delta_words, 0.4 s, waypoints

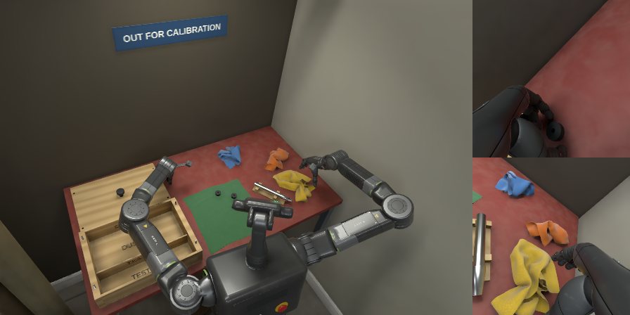R 429 1027 971, 0 100 0, -40 0 92, 96, tips 15 -12 123, 21 106 124, 4 106 125, -13 107 122, -28 104 102. L -236 1160 1019, 0 100 0, 31 0 -95, 28, tips 15 -17 124, 15 -76 125, 6 -44 74, -10 -40 66, -21 -39 60. Base. Camera 2026, 6 69 72, 100 -9 0

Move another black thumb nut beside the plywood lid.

R right 0 tipaway 0 L right 2 up 9 near 1 close 1t500500500i500499500m500500500r500500500l500500500
